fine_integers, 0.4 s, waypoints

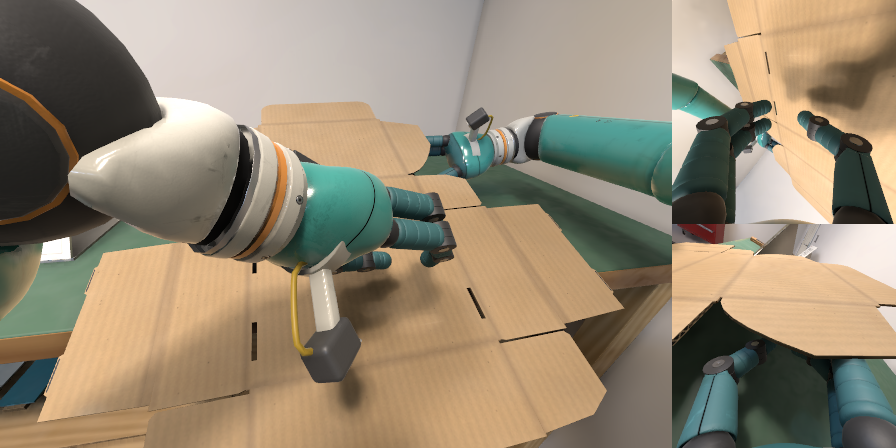R 613 -196 905, 16 96 -24, 87 -2 50, 14, tips 0 -16 145, 12 15 146, -12 15 147. L 381 -106 908, 40 -72 -57, 41 70 -59, 28, tips 0 24 146, 12 -22 146, -12 -22 147. Base. Head -9 30. Camera 197 -15 1051, 85 -14 -50, -16 -99 0
61278,-19555,90547,-12071,-17663,-15188,1403,0,-1626,14497,1152,1485,14634,-1151,1491,14674,38055,-10648,90759,3164,23611,-9954,2828,0,2385,14556,1152,-2150,14621,-1152,-2156,14660,0,0,0,-1653,5225

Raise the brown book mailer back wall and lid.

61157,-19523,90586,-12020,-17682,-15157,1419,0,-1603,14491,1152,1520,14645,-1151,1516,14618,41676,-10643,88172,3153,23607,-9954,2839,0,2366,14556,1151,-2160,14616,-1151,-2187,14669,-2,4,0,-1627,5206
